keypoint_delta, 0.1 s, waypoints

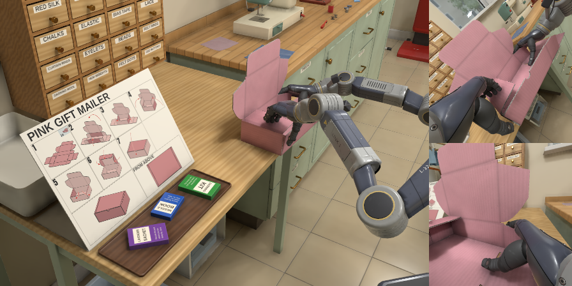R 237 733 1353, -61 64 -48, -79 -39 48, 74, tips 31 8 125, 21 98 125, 4 97 126, -12 92 122, -27 93 108. L 203 675 1125, -22 94 25, 35 31 -88, 77, tips 15 -1 125, 21 -94 125, 4 -92 125, -13 -93 122, -27 -91 108. Base. Camera 1554, 0 54 84, 100 0 0

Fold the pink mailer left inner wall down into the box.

R498513495514509497494501505t484489500i500498501m500498500r500500500l500500500 L490504494495498504521502504t500500500i500502500m500500500r500500500l499497499 B500500500
